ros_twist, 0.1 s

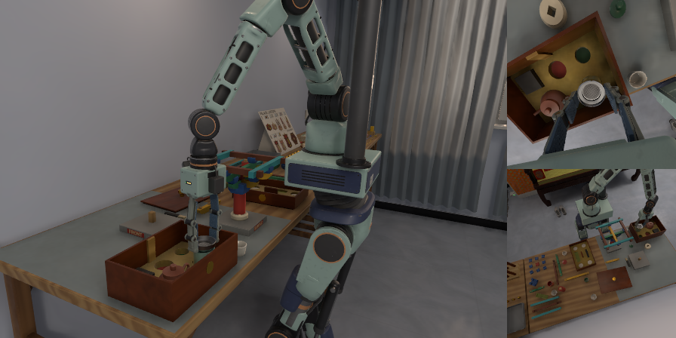R 211 397 887, 0 1 -100, -18 -98 -1, 58. Base. Camera -245 1054 1273, 43 -87 -25, -89 -45 3

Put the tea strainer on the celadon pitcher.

twist: {linear: {x: -0.003, y: -0.006, z: -0.033}, angular: {x: 0.00, y: 0.00, z: 0.00}}
gripper: {position: 0.049}
cmd_vel: {linear: {x: 0.000, y: 0.000}, angular: {z: 0.00}}
